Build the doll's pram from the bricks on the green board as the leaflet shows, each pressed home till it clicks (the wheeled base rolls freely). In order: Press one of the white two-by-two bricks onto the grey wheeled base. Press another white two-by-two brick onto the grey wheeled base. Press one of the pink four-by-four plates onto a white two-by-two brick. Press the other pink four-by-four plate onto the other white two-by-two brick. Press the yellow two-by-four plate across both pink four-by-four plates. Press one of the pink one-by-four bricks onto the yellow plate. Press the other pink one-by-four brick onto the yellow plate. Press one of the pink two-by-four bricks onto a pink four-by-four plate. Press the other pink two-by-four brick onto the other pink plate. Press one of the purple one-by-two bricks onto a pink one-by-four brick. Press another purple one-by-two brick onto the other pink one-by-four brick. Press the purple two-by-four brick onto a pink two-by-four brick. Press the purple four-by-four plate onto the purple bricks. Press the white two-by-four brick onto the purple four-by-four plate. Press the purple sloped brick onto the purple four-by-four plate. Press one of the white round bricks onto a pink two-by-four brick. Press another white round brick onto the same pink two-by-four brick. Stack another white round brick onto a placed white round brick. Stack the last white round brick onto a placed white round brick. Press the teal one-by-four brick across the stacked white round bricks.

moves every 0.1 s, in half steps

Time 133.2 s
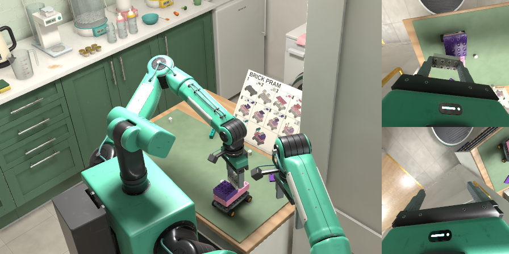C536 R550741485500600500471500596110e561717399 L518787572503600500451501587062e457710638

L462498531502444501500
L471512523500460500500e472494509
L480524514500476500500e487504506
L489524507500488500500e500510504
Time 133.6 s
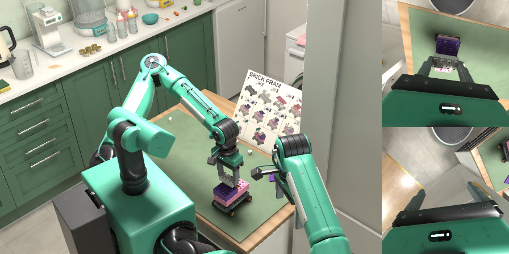C536 R550741485500600500471500596110e561718399 L513791577502600501430501571062e450709641

L495518504
L497508501
L496502500500500500500
hold
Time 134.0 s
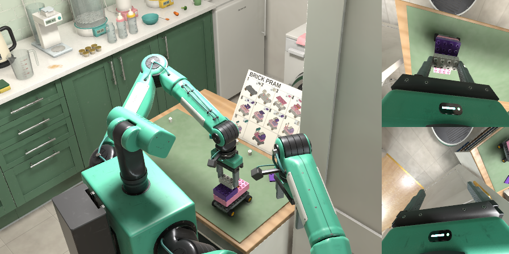C536 R550741485500600500471500596110e561717399 L513793577502600500429501571062e451710641

hold
L498498499
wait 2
L497498501
L497500501
L497504498
